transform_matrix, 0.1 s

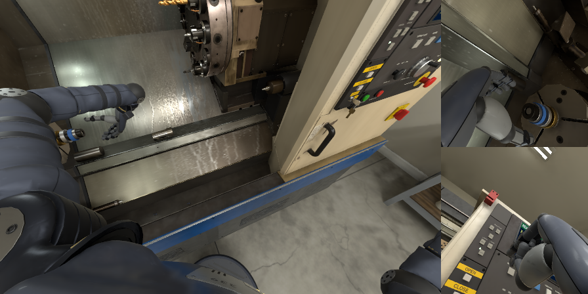R 599 -328 523, 71 70 0, 0 0 100, 0, tips 21 44 80, 18 48 125, 6 43 74, -10 40 67, -22 39 60. L 374 666 253, -62 78 -7, -4 5 100, 85, tips 15 3 124, 21 -97 125, 4 -97 126, -12 -97 122, -28 -98 106. Base. Head 22 50. Camera 123 30 700, 60 24 -77, 37 -93 0
right matrix: -0.705 -0.005 0.709 0.599 0.709 0.001 0.705 -0.328 -0.004 1.000 0.003 0.523; gripper: 0.000; thumb: 0.021 0.044 0.080; index: 0.018 0.048 0.125; middle: 0.006 0.043 0.074; ring: -0.010 0.040 0.067; little: -0.022 0.039 0.060
left matrix: -0.780 -0.040 -0.625 0.374 -0.626 0.052 0.778 0.666 0.002 0.998 -0.066 0.253; gripper: 0.085; thumb: 0.015 0.003 0.124; index: 0.021 -0.097 0.125; middle: 0.004 -0.097 0.126; ring: -0.012 -0.097 0.122; little: -0.028 -0.098 0.106
base: 0.000 0.000 0.000
head: 0.383 0.872

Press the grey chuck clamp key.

right matrix: -0.705 -0.005 0.709 0.599 0.709 0.000 0.705 -0.328 -0.004 1.000 0.004 0.523; thumb: 0.021 0.045 0.081; index: 0.017 0.048 0.125; middle: 0.006 0.043 0.075; little: -0.022 0.038 0.061
left matrix: -0.780 -0.082 -0.621 0.375 -0.626 0.110 0.772 0.625 0.005 0.991 -0.137 0.253; thumb: 0.015 0.004 0.125
base: 0.000 0.000 -0.001
